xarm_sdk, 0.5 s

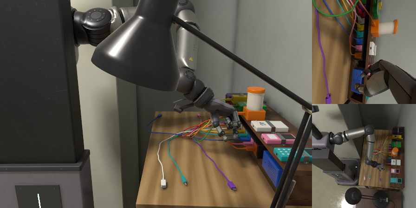R -143 -550 105, -53 -25 -81, 42 -91 0, 10, tips 13 23 104, 13 56 105, 5 37 62, -8 34 55. Base. Camera -808 -349 392, 96 1 -28, 0 -100 -1
arm.set_servo_cartesian([-142.8, -550.3, 105.2, 179.8, 35.6, 24.7])
arm.set_gripper_position(109)
arm.move_thumb(13.1, 23.2, 103.9)
arm.move_index(13.0, 55.5, 105.4)
arm.move_middle(4.9, 36.8, 61.8)
arm.move_ring(-8.3, 34.2, 55.0)
base.move(0.0, 0.0, 0.0)

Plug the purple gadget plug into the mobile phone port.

arm.set_servo_cartesian([-214.3, -536.7, 39.9, 180.1, 35.9, 12.1])
arm.set_gripper_position(110)
arm.move_thumb(13.0, 23.1, 104.0)
arm.move_index(12.9, 55.3, 105.3)
arm.move_middle(4.8, 37.0, 61.9)
arm.move_ring(-8.3, 34.2, 54.4)
